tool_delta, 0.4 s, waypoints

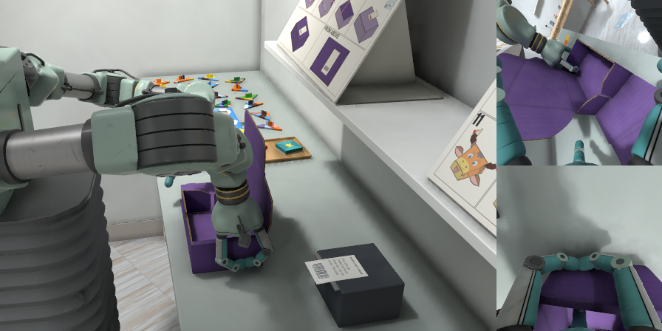R -3 616 820, 14 99 0, -93 13 34, 5, tips 0 -8 132, 6 2 132, -15 9 132. L -77 526 1048, 18 34 -92, -88 47 0, 142, tips 0 109 127, 95 -55 129, -94 -54 130. Base. Camera 1386, 0 44 90, 100 -1 0

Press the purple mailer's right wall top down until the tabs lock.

R500500500500500500495t500511492i487494488m513492491 L499500479500500500499t500500499i500500501m498499498 B500500500
